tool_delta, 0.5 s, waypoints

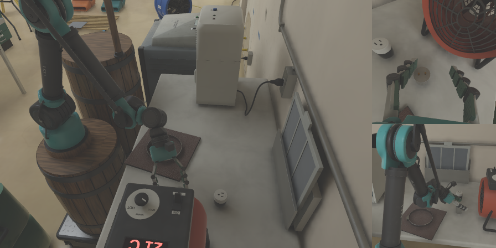R -64 745 484, 24 64 -73, -95 0 -31, 79. Camera 828, -2 67 74, 100 3 0

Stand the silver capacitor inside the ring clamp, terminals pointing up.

R460477511500500500500
